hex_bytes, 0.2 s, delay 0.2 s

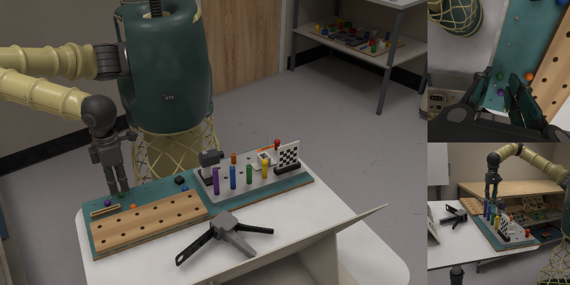R -310 720 824, -1 100 0, 40 0 -92, 34. Camera 785, -3 59 81, 100 6 0

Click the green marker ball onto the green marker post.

8088008098008007FFB31
